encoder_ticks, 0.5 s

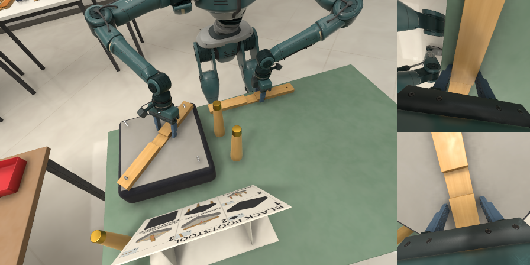R joints 96 66 -121 102 -110 63 88, 462 -400 124, 19 -19 -96, -70 -72 0, 69. L joints 70 23 -114 109 -120 68 6, 310 60 13, 0 0 -100, 100 1 0, 50. Torso joints 396. Base. Camera 958 -282 752, -58 1 -81, 21 97 -14
3138,2798,671,3208,794,2763,3049,69,2842,2315,752,3291,683,2819,2117,50,396,0,0,2048

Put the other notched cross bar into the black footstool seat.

3185,2860,724,3275,898,2789,2976,75,2888,2360,785,3359,722,2818,2074,40,396,0,0,2048
